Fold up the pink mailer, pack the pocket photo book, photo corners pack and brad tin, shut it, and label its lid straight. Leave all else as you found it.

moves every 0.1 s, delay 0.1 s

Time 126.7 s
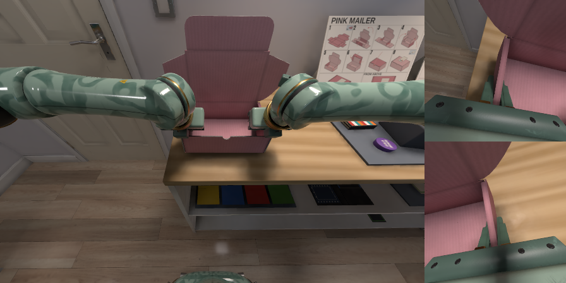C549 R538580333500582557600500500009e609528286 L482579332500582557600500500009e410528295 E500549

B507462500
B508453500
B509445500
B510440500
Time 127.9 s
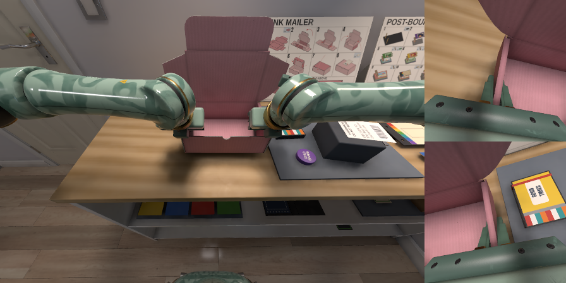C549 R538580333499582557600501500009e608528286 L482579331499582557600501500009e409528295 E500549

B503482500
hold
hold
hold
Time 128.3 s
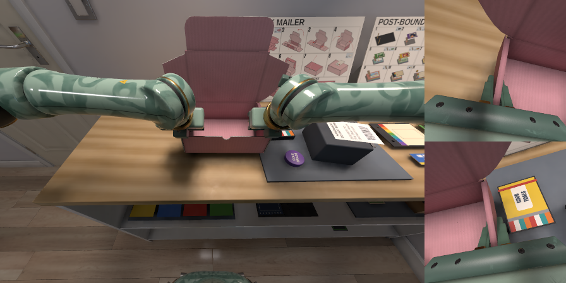C549 R538580333500582557600500500009e609528286 L482579332500582557600500500009e410528295 E500549

hold
R498500500500500500500 L498500500500500500500
R486501502 L486501502
R474503505 L474503505
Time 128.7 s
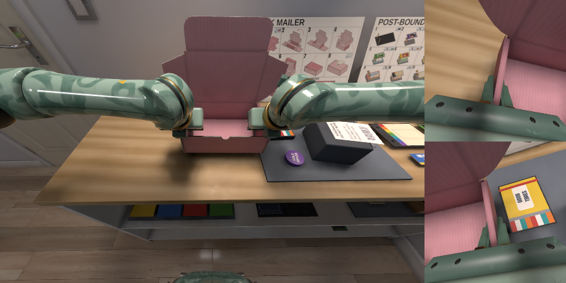C549 R536580333500582557600501500009e606528288 L479579332500582557600500500009e407529294 E500549

R468505506 L468504507
R468505506 L468504507
R469504506 L469504507
R471505506 L470504506
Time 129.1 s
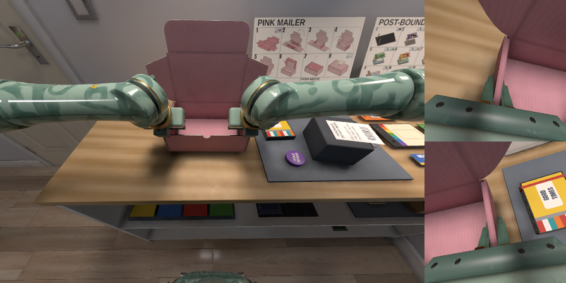C549 R522583336500582557600500499009e593528295 L466581335500582557600500499009e395533287 E500549

R481507503 L481506504
R494508501 L493508501
R501505499
hold
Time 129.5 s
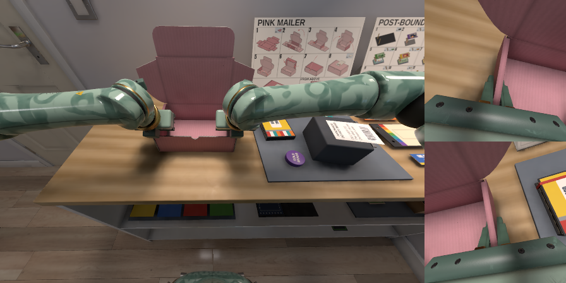C549 R517585337500582557600500499009e588529298 L461584336500582557600500500009e391536285 E500549

L500500500
hold
R500499500500500500500
hold
hold
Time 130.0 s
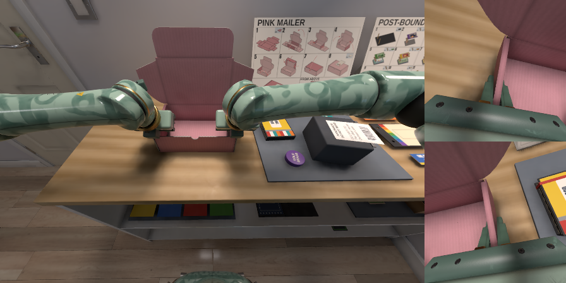C549 R517585338500582557600500500009e588529297 L461584336500582557600500500009e391536285 E500549

hold
R500500499500500500540 L500499499500500500531
R500500499500500500540
R500500499500500500540
R500500499500500500540
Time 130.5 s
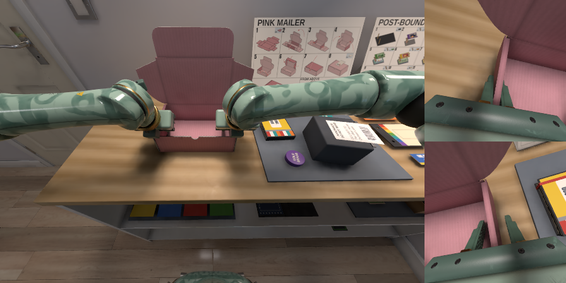C549 R517585338500583556600500500051e588529298 L461584336500582557600500500009e391536285 E500549

R500500499500500500540
R500500500501500500529
L500500500
hold
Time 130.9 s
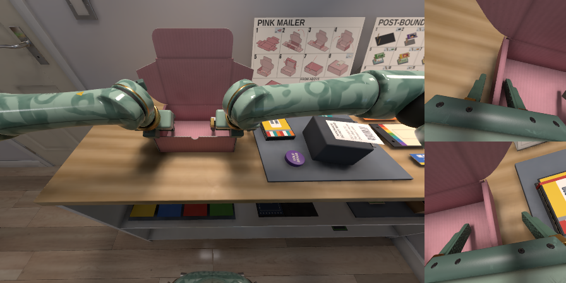C549 R517585338500583556600500500110e588529298 L461584336500582557600500500040e391536285 E500549

R500499499 L500499499
R501487489501500500500 L500485489
R501471477 L500468478
R503464474498500500500 L496457472497501499500
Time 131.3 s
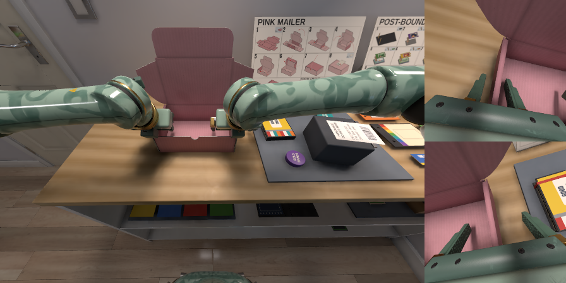C549 R517579333500582557600500500110e589524296 L461578332500582557600500500040e390531283 E500549

R506468478494500500500 L489456473493503499500
R507472481492500500500 L478463486490510499500
R509473483491500500500 L468470500489518498500
R522479491486501499500 L460476509489524497500
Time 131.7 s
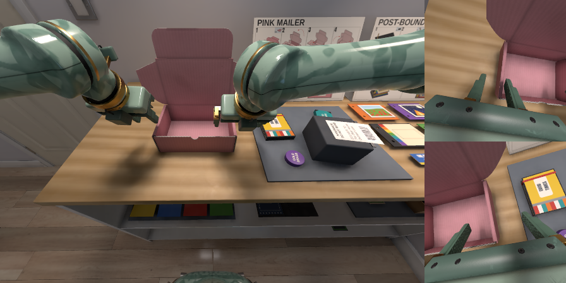C549 R520567324499587548600501500110e593514292 L452562326509588546599498485040e381525273 E500549

R539488502480500499500 L457481514490527497500
R549494509477500500500 L459484517491527497500
R551494512477500500500 L460484517492527497500
R548493517480500500500 L471489510495518497500
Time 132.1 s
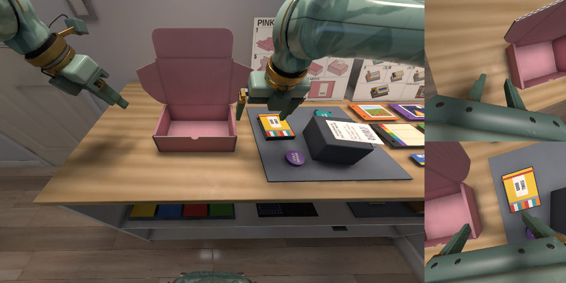C549 R539563327500598519600500500110e604515286 L433554333528593524585488448040e375528266 E500549

R544495522485500500500 L489496503498507499500
R536505527491499500500 L499499500
R527515529496499499500
R514514519
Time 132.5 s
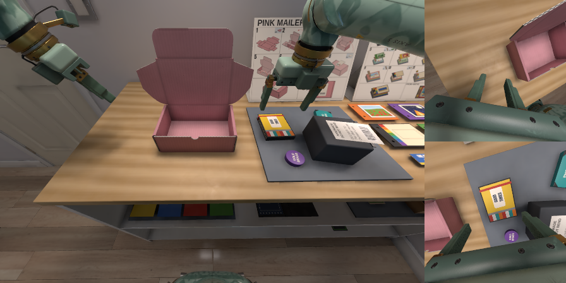C549 R554565338499600503600501501110e606518286 L430553334531593521581486443040e375528267 E500549

R505506507
R501500501
hold
hold
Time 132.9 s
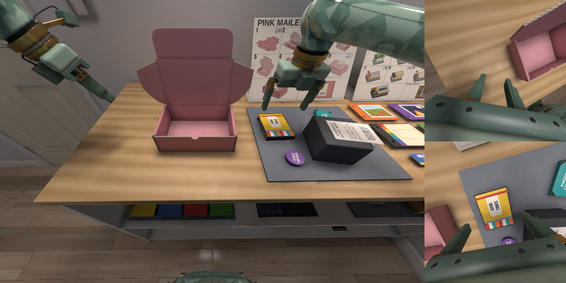C549 R556566340500600503600500501110e605520287 L431553334531593521581486443040e375528267 E500549

hold
R500499499
R500498498 L500499498
hold
hold
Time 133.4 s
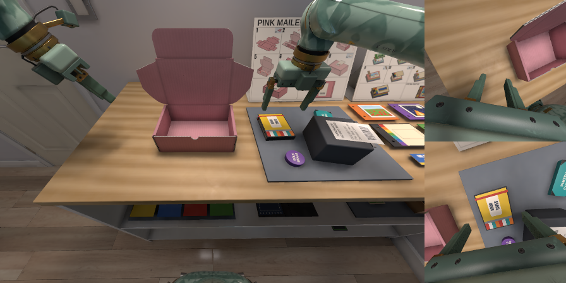C549 R556566340500600503600500501110e606519286 L431553334531593521581486443040e375528266 E500549

hold
R500522500500498500500
R499543500500496501500e505530503
R500547500
R500536500501499500500
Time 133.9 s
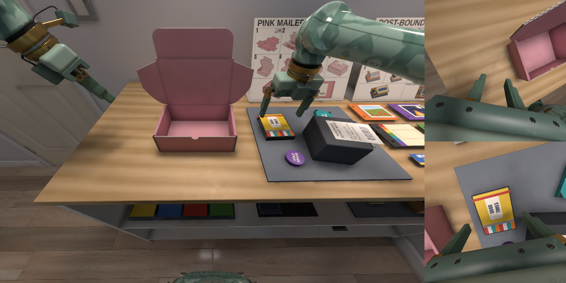C549 R556578340500600503600500505110e607529287 L431553334531593521581486443040e375528266 E500549

R499519499
hold
hold
hold
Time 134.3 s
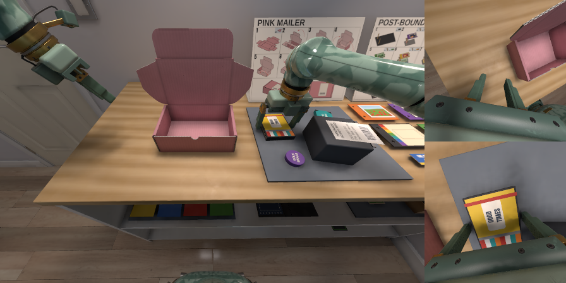C549 R556586340500600504600500505110e607532287 L431553334531593521581486443040e375528266 E500549

R500500499500500500460
R500500499500500500460
R500499499500500500460
R500499499500500500490
R500499500500500500490
R500499500500500500490
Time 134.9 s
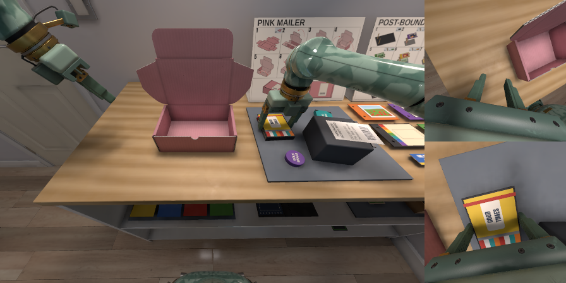C549 R556586340500600504600500505093e607532287 L431553334531593521581486443040e375528266 E500549

hold
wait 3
R500490499
R500478499
R500461498
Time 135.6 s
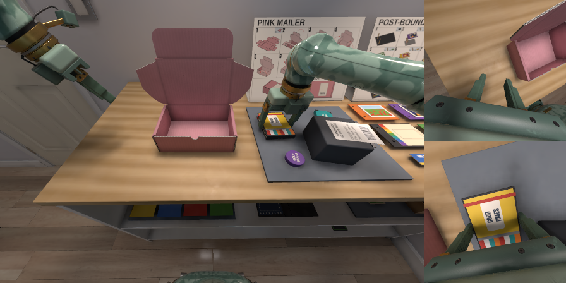C549 R556582340500600504600500505093e607529287 L431553334531593521581486443040e375528266 E500549

R498449496
R491453485500502500500
R481464474499503500500
R467481473499503500500
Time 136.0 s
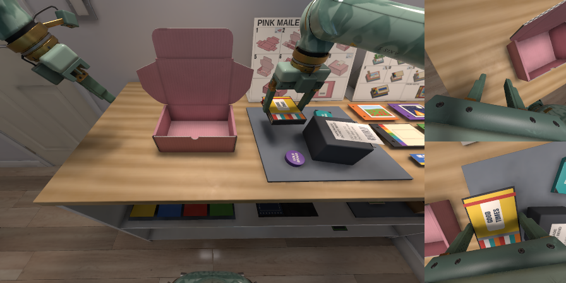C549 R552563334500600504600500503093e606517286 L431553334531593521581486443040e375528267 E500549

R453494479499503500500
R446501490
R443501498
R442501502
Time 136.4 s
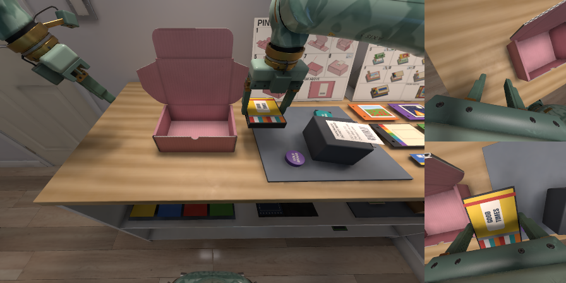C549 R530562329501600503600499500093e592512292 L431553334530593521581486444040e375528266 E500549

R443501502501500501500
R442501502e450500514
R443501503e449503511
R442501503e446504507
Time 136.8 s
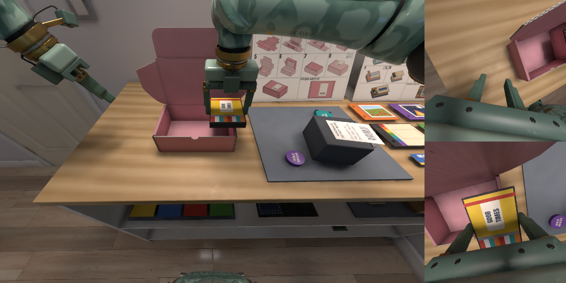C549 R505562330501600503600499499093e570511298 L431553333530593521581486444040e375528266 E500549

R443502504
R450509507
R459516510
R477513508
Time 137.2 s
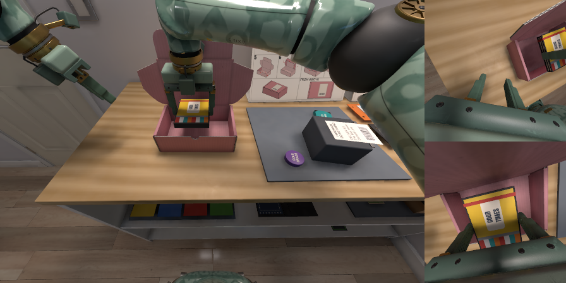C549 R483567334501600503600499500093e547516298 L431554334530593521581486444040e375528267 E500549

R492504503
R500499500
hold
hold
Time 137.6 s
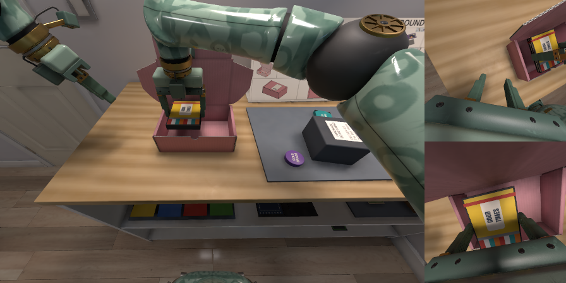C549 R481568335500600504600500500093e545517298 L431553334531593521581486443040e375528267 E500549

hold
R500516500
R500532500
R500540500
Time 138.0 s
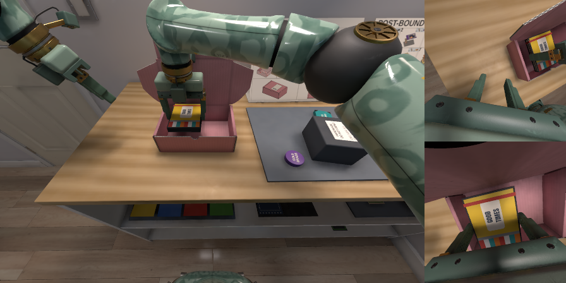C549 R481575335500600504600500500093e545521299 L431553334531593521581486443040e375528267 E500549

R500538500
R500526499
R500512499
R501503499
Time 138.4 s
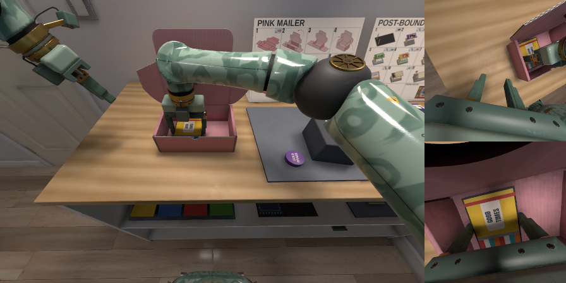C549 R481587335500600504600500500093e546528301 L431553334531593521581486443040e375528267 E500549

hold
R500500499
hold
R500500499499500500510
R500500499499500501509
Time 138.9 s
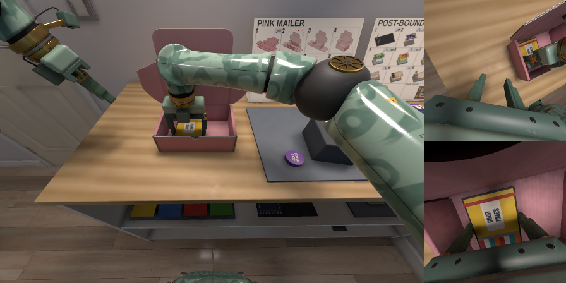C549 R481587335500600504600500500098e546528301 L431553334531593521581486443040e375528267 E500549

R500496499
R500476499
R500455497
R500446491
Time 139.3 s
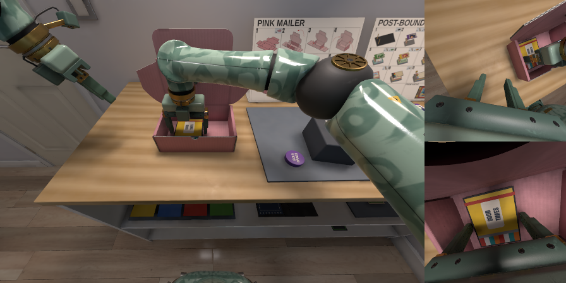C549 R481580334499600503600501500102e546522300 L431553334531593521581486443040e375528266 E500549

R504450487
R526469490
R549488495
R561497498
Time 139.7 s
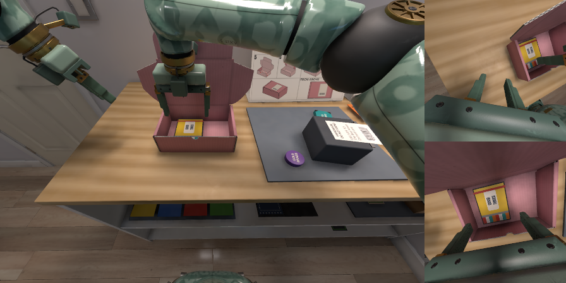C549 R489564331499600504600501500102e558513299 L431553334531593521581486443040e376529267 E500549

R562498497
R561498496
R561498497
R562499497
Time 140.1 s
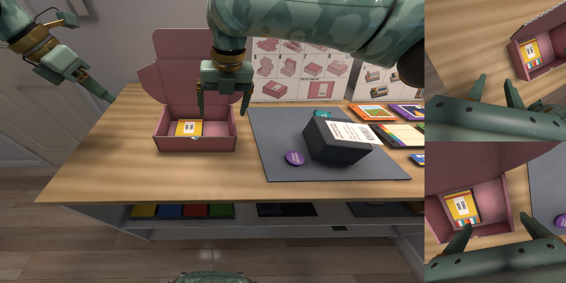C549 R515563330499600504600501500102e583512296 L431553334531593521581486443040e375528267 E500549

R563499497499501499500
R562499498
R562499501500502499500
R562500507500504499500
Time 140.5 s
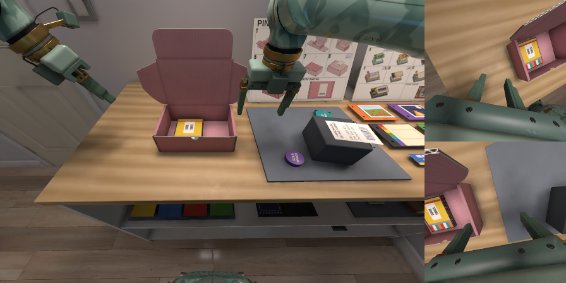C549 R541562329499600504600501499102e604515286 L431553334531593521581486443040e375528267 E500549

R560500513499505499500e529513482
R559500518499507499500e521511486
R559501522500508499500e517510488
R559500522500509499500e512507491
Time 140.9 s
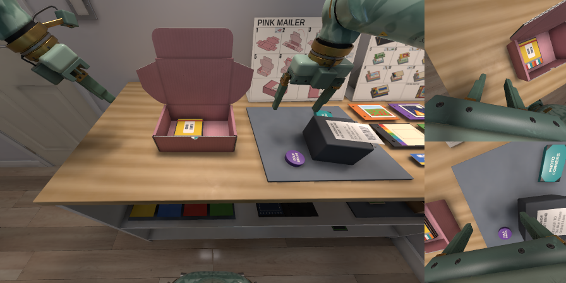C549 R566561335499600503600501490102e614519279 L431553334531593521581486443040e375528266 E500549

R559501522500509499500
R558501522500509499500
R557503521500508499500
R552511520500507499500
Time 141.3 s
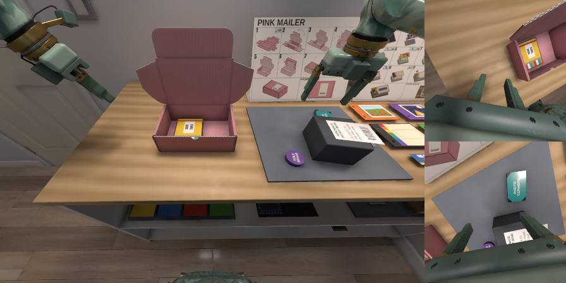C549 R590561345500600503597501478102e617521277 L431553334531593521581486443040e375528266 E500549

R544518517501507499500
R526514509
R510505502
hold
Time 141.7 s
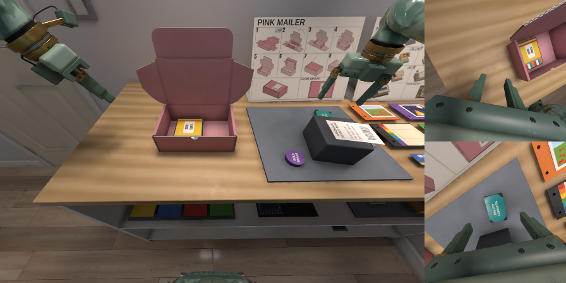C549 R605567350500600503596501471102e616524278 L430553334530593521581486443040e375528266 E500549

hold
hold
hold
R499521501500500500477
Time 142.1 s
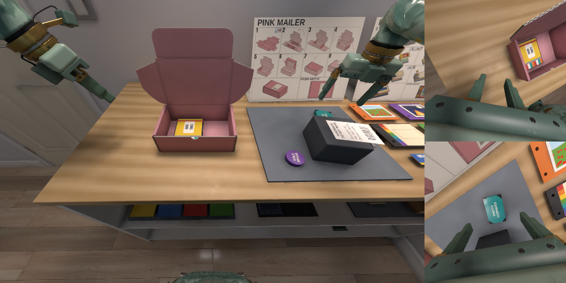C549 R605567350501600503596500471102e616524278 L431553334531593521581486443040e375528266 E500549

R499542502500501500500
R500547502
R500537500
R500520499
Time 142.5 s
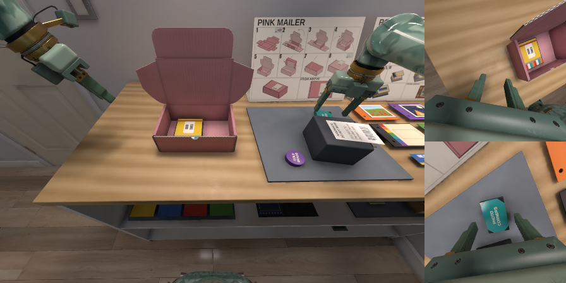C549 R605583351501600503595500470079e618533278 L431553334530593521581486443040e375528266 E500549

hold
hold
R500499499
R500499499500500500460
R500499499500500500460
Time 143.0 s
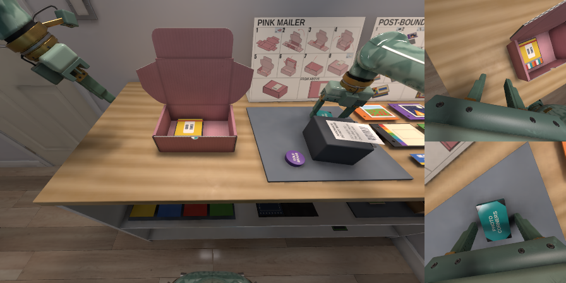C549 R605586351501600503595500470079e618534278 L431553334531593521581486443040e375528266 E500549

R500499500500500500460
R500500500500500500490
R500500499500500500490
R500499499500500500490
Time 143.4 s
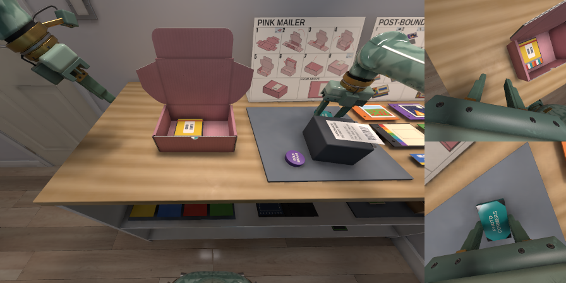C549 R605586351501600503595500470053e618534278 L431553334531593521581486443040e375528266 E500549

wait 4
R500490499
R499478499
R499460498
R495448497500499499500
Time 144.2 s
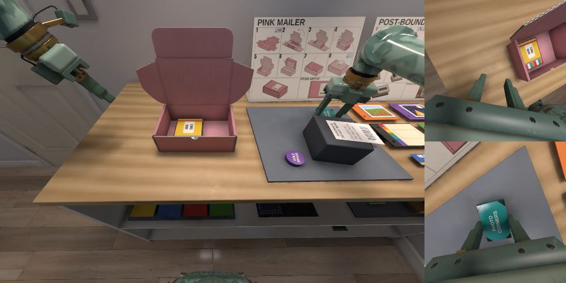C549 R605580351501600503595500470053e617530278 L431553334531593521581486443040e375528266 E500549

R479452491500497499500
R462466484500494500500
R451482479499492500500
R445494476499492500500
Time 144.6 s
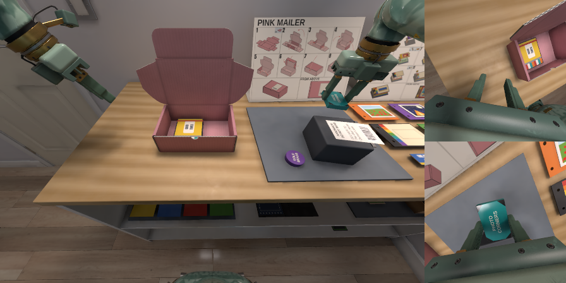C549 R594562347501600504597500476053e617522278 L431553334531593521581486443040e375528267 E500549

R442500475499491501500
R442501476499491501500
R442501476499491501500
R441500476499491500500
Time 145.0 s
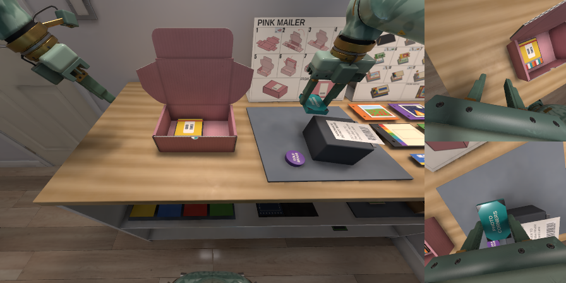C549 R570561337501600504599499488053e613519280 L431553334531593521581486443040e375528267 E500549

R439500478500492500500
R440501483500494501500
R439501491
R438502498500498501500
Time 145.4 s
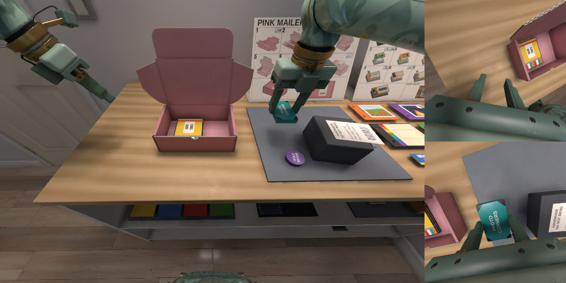C549 R544562329501600504600499498053e601514288 L431553334530593521581486443040e375528267 E500549

R437502501500499501500
R437502502
R437502503
R437502503
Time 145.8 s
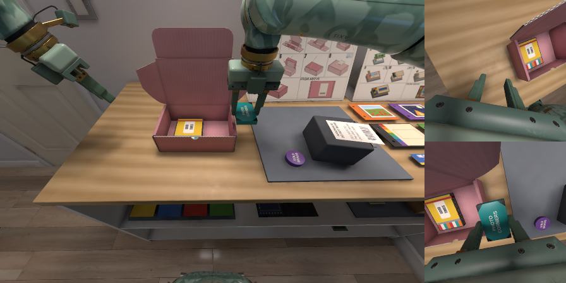C549 R521562329501600503600499499053e584512295 L431553334530593521581486444040e375528266 E500549

R437502503
R438504503
R445511507
R453517510
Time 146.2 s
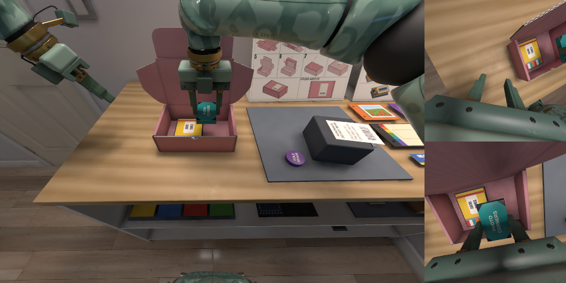C549 R491564331501600503600499499053e553513298 L431553334530593521581486444040e375528267 E500549

R473512508
R490505503
R499500500
hold
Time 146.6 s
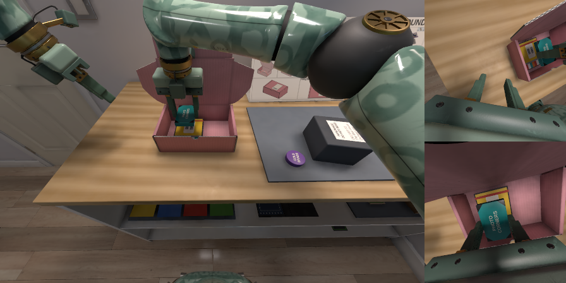C549 R481568334500600504600500499053e545516298 L431553334530593521581486443040e375528266 E500549

R500502499
R499516500
R499529500
R499530500
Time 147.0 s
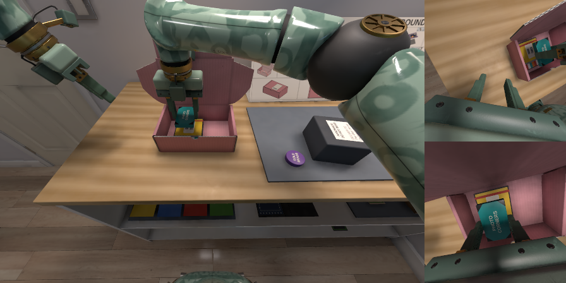C549 R481573334500600504600500499053e545520299 L431553334531593521581486443040e375528267 E500549

R500522500500500500500
R500515499
R500508500
R500504500
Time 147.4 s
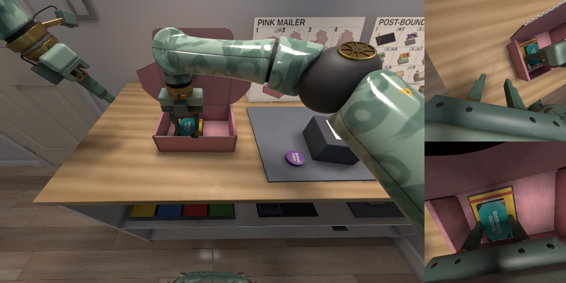C549 R481582334500600503600500499053e545524300 L431553334531593521581486443040e375528266 E500549

hold
hold
R500500500500500500500
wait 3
R500500500500500500510
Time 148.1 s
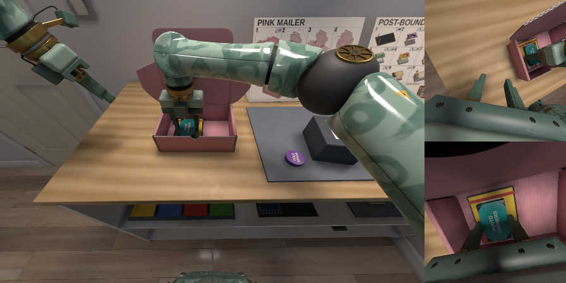C549 R481582334500600504600500499053e545524300 L431553334531593521581486443040e375528267 E500549

hold
hold
hold
R500497499
